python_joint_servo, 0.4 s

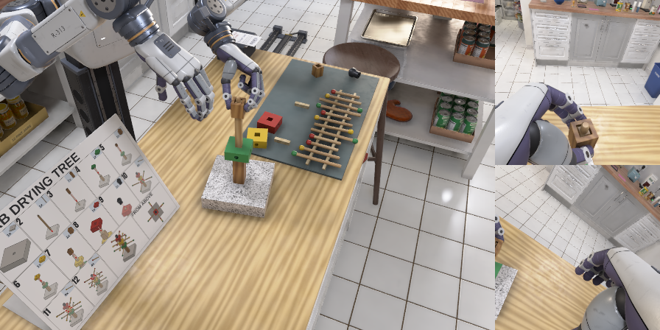R joints 101 33 -63 67 76 -89 14, 680 -207 381, -1 0 -100, 95 32 -1, 80, tips 15 -1 124, 21 95 125, 4 94 125, -12 95 122, -28 94 107. L joints 102 19 -92 91 50 -69 128, 674 -51 286, 37 -57 -73, -85 -52 -2, 24, tips 15 -26 124, 23 -66 125, 7 -65 125, -10 -43 56, -22 -42 51. Torso joints 694. Base. Camera 1229 -622 882, -48 52 -70, 73 68 1
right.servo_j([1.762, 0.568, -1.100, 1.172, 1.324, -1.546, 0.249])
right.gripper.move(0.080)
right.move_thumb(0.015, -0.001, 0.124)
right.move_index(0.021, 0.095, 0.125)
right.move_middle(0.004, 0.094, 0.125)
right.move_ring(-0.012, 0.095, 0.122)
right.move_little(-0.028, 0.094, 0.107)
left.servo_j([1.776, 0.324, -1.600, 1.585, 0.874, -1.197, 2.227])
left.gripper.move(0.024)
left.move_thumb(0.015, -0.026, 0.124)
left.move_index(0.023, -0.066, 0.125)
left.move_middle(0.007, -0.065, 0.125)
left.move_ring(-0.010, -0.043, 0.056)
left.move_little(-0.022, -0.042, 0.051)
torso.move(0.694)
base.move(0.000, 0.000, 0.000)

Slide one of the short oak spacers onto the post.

right.servo_j([1.763, 0.567, -1.100, 1.171, 1.324, -1.547, 0.249])
right.gripper.move(0.081)
right.move_thumb(0.016, -0.001, 0.124)
right.move_ring(-0.012, 0.094, 0.122)
right.move_little(-0.028, 0.095, 0.107)
left.servo_j([1.688, 0.340, -1.667, 1.626, 0.747, -1.138, 2.321])
left.gripper.move(0.009)
left.move_thumb(0.016, -0.041, 0.121)
left.move_index(0.023, -0.060, 0.124)
left.move_middle(0.006, -0.056, 0.122)
left.move_ring(-0.011, -0.043, 0.056)
left.move_little(-0.021, -0.041, 0.052)
